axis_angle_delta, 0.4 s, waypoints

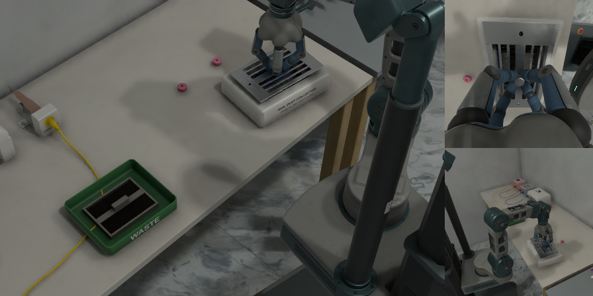R 451 -27 95, 0 0 -100, -76 66 0, 16, tips 0 -16 157, 18 0 157, 0 18 158, -16 0 157. Camera -535 851 1290, 53 -39 -75, -58 -81 1

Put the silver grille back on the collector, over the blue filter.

position: 0.1 0.0 -0.9; gripper: 0.1; thumb: 0.0 1.3 -0.7; index: -2.0 0.2 -1.1; middle: -0.1 -2.5 -1.5; ring: 2.2 0.2 -1.3
